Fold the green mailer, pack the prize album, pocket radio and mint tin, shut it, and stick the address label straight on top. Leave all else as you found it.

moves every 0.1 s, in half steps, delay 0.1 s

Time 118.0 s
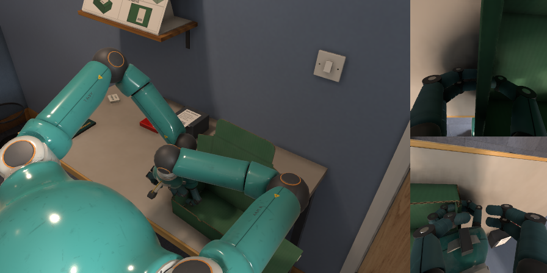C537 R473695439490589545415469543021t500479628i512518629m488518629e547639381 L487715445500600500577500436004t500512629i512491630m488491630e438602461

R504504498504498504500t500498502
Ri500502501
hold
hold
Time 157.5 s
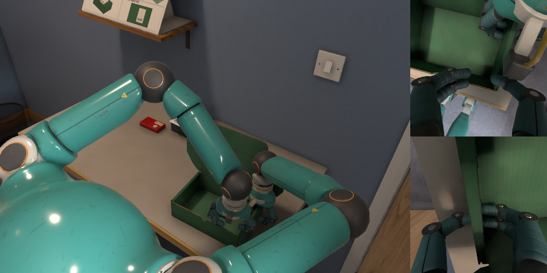C537 R543715425500600500419500558005t500489628i512512630m488512630e567628359 L521697409503596529593508465036t500531635i512480631m488476636e472594425

R500504500t500501500i500499500m500499500 L497490494t500493496m500504496
Rt500499500i500501500m500500499 L498496496t500490495m500505496
Rt500498500i500502500m500502500 L498498496t500491496
R500504498t500497500i500504500m500503500
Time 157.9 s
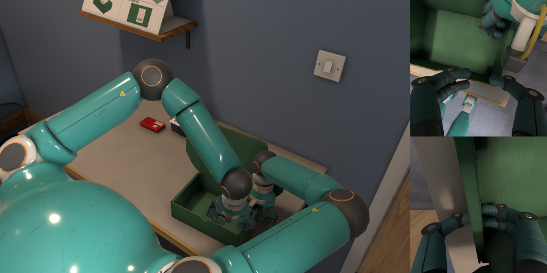C537 R542715425500600500418500558007t500488629i512512630m488513630e567628359 L520695408502595530593509465028t500524631i512480631m488479632e472593424

Rt500496500i500505500m500504500 L498500498t500498499
Rt500489501i500509500m500510500 L498500498
R500500500m500507500 L498498496
Rm500505501
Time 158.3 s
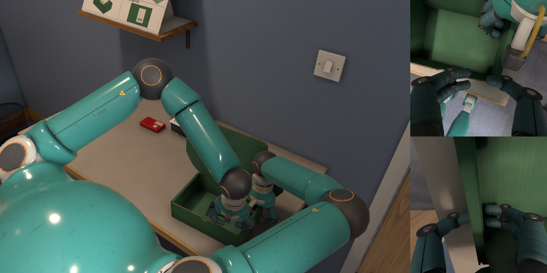C537 R542715424500600500419500558022t500481629i512519630m488520630e567628359 L520694407502595530593509465024t500521630i512480631m488480631e471592424

Ri500502501 L498500498
Rt500499500
hold
hold
R497480494 L474488487
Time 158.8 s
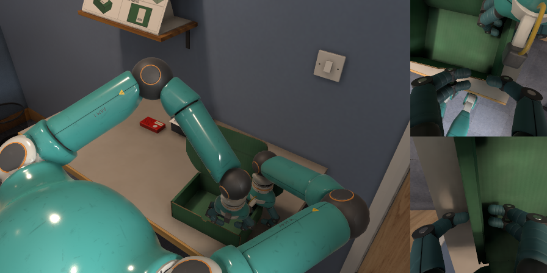C537 R542715425500600500419500558029t500476630i512523631m488523631e567628359 L520694407502595530593509465024t500521630i512480631m488480631e471592424

R493460489 L449474477e479460494
R493448491 L439468494494504501500e461452516
R495450492 L438474525488508503500
R500450496 L447484550486508503500
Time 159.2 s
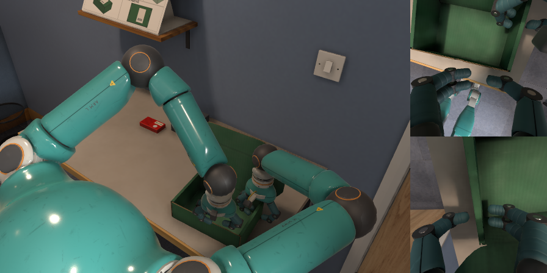C537 R541706423500600500419500558029t500476630i512523631m488523631e568624357 L510689405503596527592508463024t500521630i512480631m488480631e467585425

R504452496498498500500 L454490563484508504500
R507452489 L457490567482510504500
R512454485500496500500 L457490567482510504500
R518458478500494500500 L457492567484510504500
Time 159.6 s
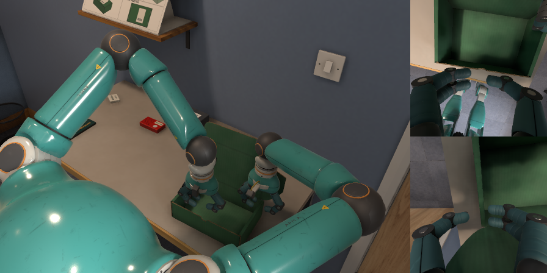C537 R543695421500600500418500557029t500476630i512523631m488523631e569619354 L499686418502599515589505456024t500521630i512480631m488480631e452583441

R524462475500494500500e509474469 L459492567484510504500e422512558
R525464473500494500500 L459492567485510506500
R523468473498494500500 L460492562486508503500
R516480484 L476496539490506503500
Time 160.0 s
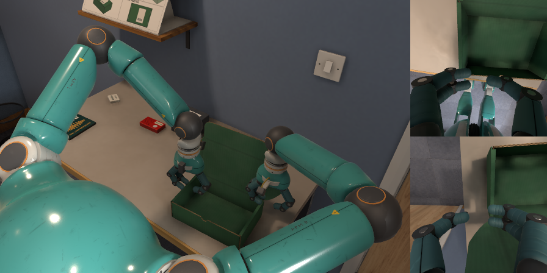C537 R547687416500600500415500553029t500476630i512523631m488523631e571613347 L490684432500600503586501449024t500521630i512480631m488480631e434586455

R506494495 L493498513
L500500502
hold
L500500500
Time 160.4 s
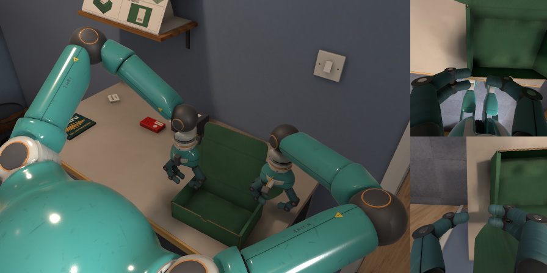C537 R549685414500600500415500552029t500476630i512523631m488523631e572612345 L488684435500600500585500447024t500521630i512480631m488480631e428588458

R500502498 L502500498
R502502496 L504500496 B501502500
R503500494 L503500494 B501503501
R503500492 L503500494 B502503501
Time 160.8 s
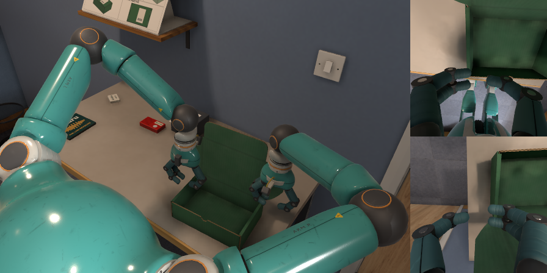C537 R549686414500600500415500552029t500476630i512523631m488523631e572612345 L488684435500600500585500447024t500521630i512480631m488480631e428588458

R503500490 L503500492 B503504502
R507502487500502500500 L507500487 B503505502
R508502485 L509502487 B503505502
R508500481 L508500483500502500500 B504506502
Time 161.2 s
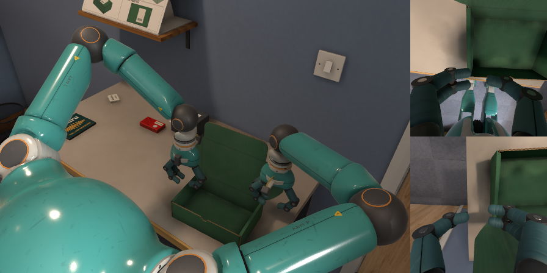C537 R549686415500600500415500553029t500476630i512523631m488523631e572612345 L488684435500600500585500448024t500521630i512480631m488480631e429587459

R508498479 L508500481 B504508502
R510500479 L508500481 B505508503
R510500477500502500500 L510500479 B505509503
R511500475 L514500476500502500500 B506510503
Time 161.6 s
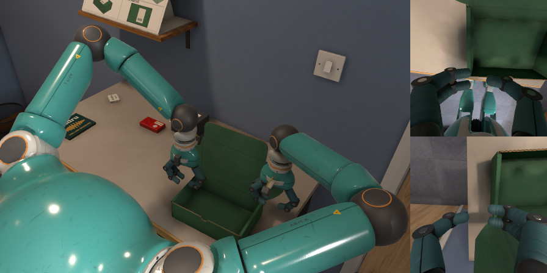C537 R549685414500600500415500552029t500476630i512523631m488523631e572612345 L487684435500600500585500448024t500521630i512480631m488480631e430587461

R511500473500502500500 L513502474 B506510503
R511500471 L511502475e522492484 B506511504
R513502469e507492467 L513500470500502500500 B507512504
R515500466500502500500 L515498470 B507512504
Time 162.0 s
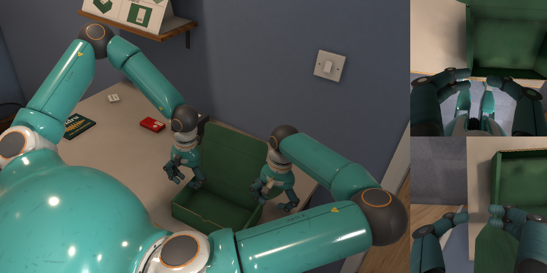C537 R549686414500600500415500552029t500476630i512523631m488523631e571612344 L488684435499600500585501448024t500521630i512480631m488480631e432586463

R515498466 L517500470500502498500 B507512505
R514502464500502500500 L515502468 B508513505
R514500464 L515500466500502500500 B508514504
R514500464498502500500 L517500468 B508514504
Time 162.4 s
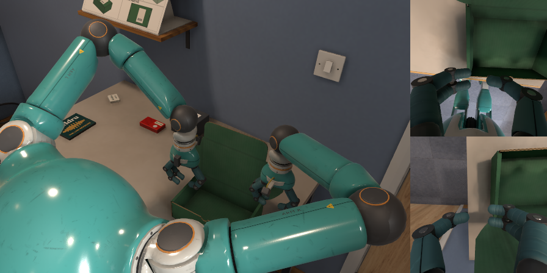C537 R549685414500600501415500552029t500476630i512523631m488523631e570611344 L488684435500600501585500448024t500521630i512480631m488480631e433586466

R516500460 L519500466498502500500 B508514505
R516502458500502500500 L518500464 B509514505
R518502460500502500500 L516500464500502500500 B509515505
R518500460500502500500 L516500464 B509515505
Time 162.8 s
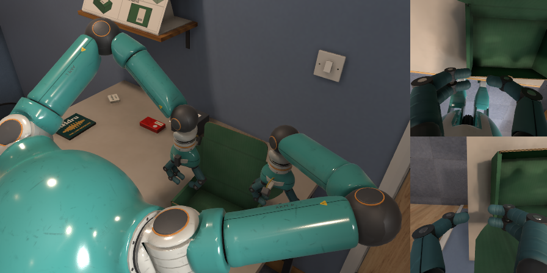C537 R549686414500600500415500552029t500476630i512523631m488523631e568610343 L488684435500600500585500448024t500521630i512480631m488480631e435586469

R516500460 L518500464500504500500 B509515506
R516500458500502500500 L518500462 B509515505
R518500458498504500500 L518500464 B508515505
R518500460 L518500464500502500500 B508515505
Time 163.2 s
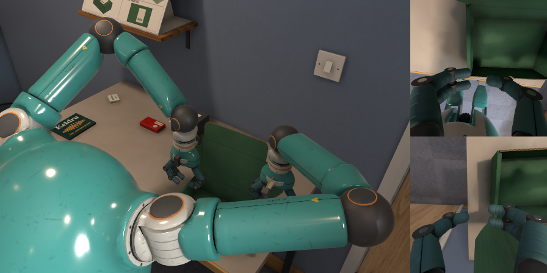C537 R549686414500600500415500552029t500476630i512523631m488523631e565610343 L488684435500600500585500447024t500521630i512480631m488480631e437586471

R516500460500502500500 L516500462e525498473 B509515505
R516500460 L516500464500502498500e523496473 B509514505
R518502460500502500500 L519500466e522498476 B508514505
R516500462 L517500466500502500500 B508514505
